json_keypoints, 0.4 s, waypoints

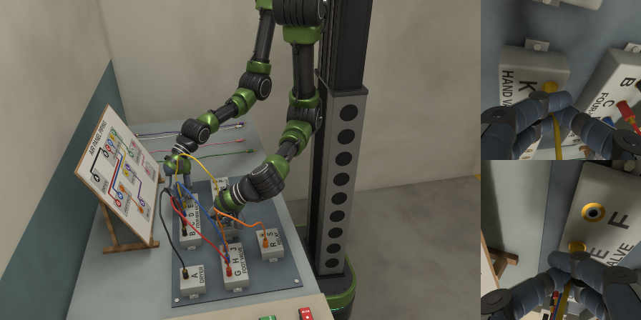R 473 263 73, 4 51 -86, -92 -32 -23, 0, tips 0 1 140, 12 -3 143, -12 -1 142. L 344 376 75, 32 -39 -86, 94 26 23, 0, tips 0 2 142, 12 1 142, -12 -6 145. Base. Camera 309 1222 822, -4 -84 -54, -99 8 -6
{"right": {"points": [469.1, 202.5, 176.0, 482.6, 266.6, 74.9, 464.2, 260.1, 70.4], "thumb": [0.0, 1.4, 140.3], "index": [11.5, -2.6, 142.6], "middle": [-11.5, -1.4, 142.3]}, "left": {"points": [305.9, 422.6, 178.2, 353.4, 378.3, 76.9, 334.6, 373.2, 72.3], "thumb": [0.0, 2.4, 141.5], "index": [11.5, 0.8, 142.4], "middle": [-11.5, -5.6, 145.4]}, "base": [0.0, 0.0, 0.000]}

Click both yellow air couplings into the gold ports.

{"right": {"points": [469.0, 202.7, 178.8, 497.2, 271.7, 81.2, 449.6, 254.7, 69.2], "thumb": [0.0, -29.1, 145.3], "index": [11.5, 27.5, 145.9], "middle": [-11.5, 27.7, 146.2]}, "left": {"points": [305.2, 423.4, 178.0, 352.8, 379.1, 76.6, 333.5, 373.8, 71.9], "thumb": [0.0, -20.6, 126.5], "index": [11.5, 16.3, 133.1], "middle": [-11.5, 16.3, 132.9]}, "base": [0.0, 0.1, 0.000]}
